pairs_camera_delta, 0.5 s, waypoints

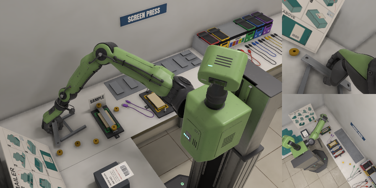R -429 176 1400, 1 72 69, -94 25 -24, 34, tips 15 22 124, 24 71 125, 7 71 125, -10 41 66. Base. Camera 1128, -1 -71 -70

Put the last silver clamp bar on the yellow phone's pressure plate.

position x=+0 y=+0 z=+0 rotation rx=-0.1 ry=-0.1 rz=+0.0 grip=-15 thumb thumb_x=+0 thumb_y=+8 thumb_z=+0 index index_x=+0 index_y=-8 index_z=+0 middle middle_x=+0 middle_y=-8 middle_z=+0 ring ring_x=+0 ring_y=+0 ring_z=-1 | base forward=+0 left=+0 turn_left=+0.0
